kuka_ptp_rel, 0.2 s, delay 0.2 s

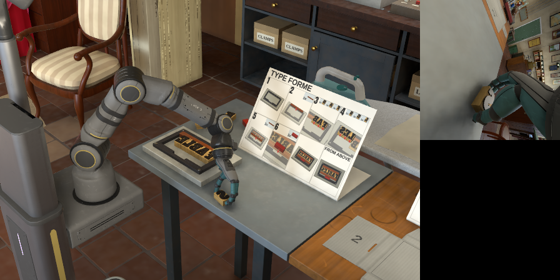R joints 51 25 16 105 -55 67 89, 298 -337 18, -36 7 -93, -21 -98 0, 57, tips 12 3 105, 17 73 105, 3 73 105. Torso joints 480. Base. Camera -646 -1231 1044, 60 60 -53, 71 -71 0

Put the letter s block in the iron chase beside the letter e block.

GRIP(45.9)
SET_thumb({thumb_x 0.0, thumb_y 1.4, thumb_z 0.0})
SET_index({index_x 0.0, index_y -2.8, index_z 0.0})
SET_middle({middle_x 0.0, middle_y -2.8, middle_z 0.0})
